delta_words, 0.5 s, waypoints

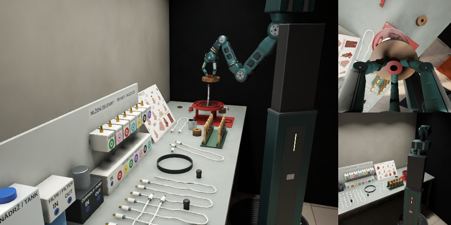R 289 311 1930, 0 100 0, 97 0 -24, 33, tips 0 -26 152, 20 12 152, -21 12 152. Base. Camera 637, 0 29 96, 100 1 0

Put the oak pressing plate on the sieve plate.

R left 15 near 21 ccw 1 close 15t500516494i482488491m519488490 B500500500
